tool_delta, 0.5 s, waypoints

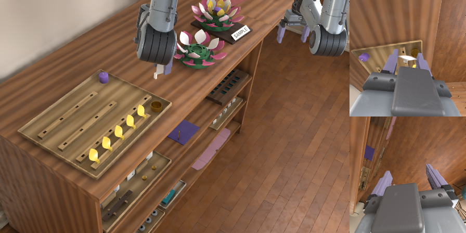R 536 895 1447, 0 100 0, 99 0 14, 94. L 10 919 1241, -1 100 0, 62 0 -78, 50. Base. Camera 1071, 4 69 73, 100 -6 0

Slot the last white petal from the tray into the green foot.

R500500500 L644476499499504575491 B500500500
